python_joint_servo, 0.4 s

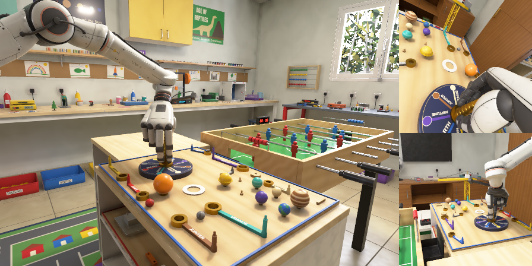R joints -16 51 64 -62 117 106, 662 55 842, 1 -1 -100, -57 -82 0, 17, tips 20 48 176, 34 85 178, 8 87 178, -14 60 80, -31 60 72. Torso joints 452. Base. Camera 292 -677 1101, 56 80 -21, 82 -57 2
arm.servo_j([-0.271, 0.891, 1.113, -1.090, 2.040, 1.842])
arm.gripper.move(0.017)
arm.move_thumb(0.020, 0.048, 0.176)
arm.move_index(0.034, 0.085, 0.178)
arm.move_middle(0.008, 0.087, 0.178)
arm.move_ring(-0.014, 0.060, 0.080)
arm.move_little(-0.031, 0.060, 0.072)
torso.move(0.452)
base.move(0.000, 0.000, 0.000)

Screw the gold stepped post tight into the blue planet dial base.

arm.servo_j([-0.142, 1.104, 0.729, -1.065, 2.555, 2.050])
arm.gripper.move(0.002)
arm.move_thumb(0.025, 0.074, 0.167)
arm.move_index(0.032, 0.074, 0.174)
arm.move_middle(0.008, 0.074, 0.173)
arm.move_ring(-0.014, 0.061, 0.080)
